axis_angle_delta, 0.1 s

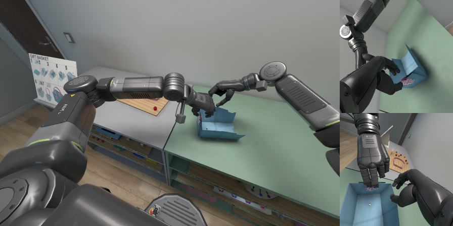R 553 -12 147, -16 26 -95, 27 94 21, 22, tips 15 28 124, 24 65 126, 6 65 126, -10 40 66, -21 39 60. L 476 30 124, 35 -2 -94, -29 95 -13, 27, tips 15 -25 124, 24 -68 125, 7 -68 125, -10 -40 66, -22 -39 59. Base. Head 22 44. Camera 96 30 509, 63 27 -73, 37 -93 -2

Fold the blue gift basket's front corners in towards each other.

right position: -1.2 -3.7 0.1; rotation: 0.01 -0.21 -0.98 14.8; gripper: 2.2; thumb: 0.0 0.0 0.0; index: 0.0 0.0 0.0; middle: 0.0 0.0 0.0; ring: 0.0 0.0 0.0; little: 0.0 0.0 0.0
left position: 1.6 0.7 1.6; rotation: 0.07 0.16 0.99 12.7; gripper: 1.7; thumb: 0.1 -1.0 -0.2; index: -0.1 0.4 -0.1; middle: 0.0 0.4 -0.1; ring: 0.0 0.0 -0.2; little: 0.1 0.0 -0.2
base: 0.0 0.0 0.0
